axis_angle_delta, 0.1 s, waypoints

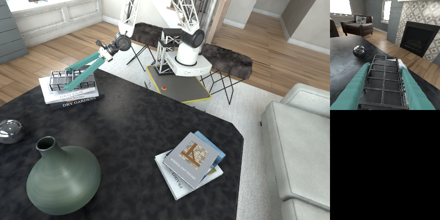R 262 -941 603, -2 -82 -58, -100 2 1, 151. Camera 1249 -794 1286, -62 36 -70, 36 92 16

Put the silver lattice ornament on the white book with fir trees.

position: -4.3 -3.5 -0.8; rotation: 0.02 0.00 -1.00 1.5; gripper: 14.2
